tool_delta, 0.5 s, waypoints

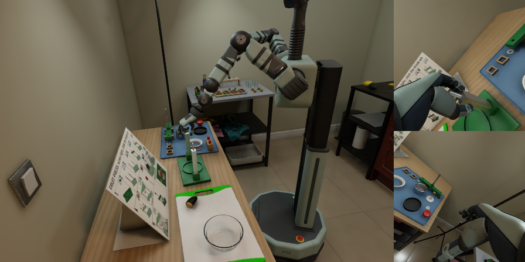R 139 371 1509, -8 99 -8, -99 -8 10, 81, tips 13 -10 103, 18 89 104, 3 90 105, -11 90 102. L -89 522 1008, -2 100 2, 98 2 18, 30, tips 13 -18 105, 20 -60 106, 5 -61 106, -8 -34 55. Base. Camera 1529, -3 45 89, 100 7 0

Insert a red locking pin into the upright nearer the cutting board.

R500499500 L483514449499482498501t500501500i500500500m500500500r500500500 B500500500
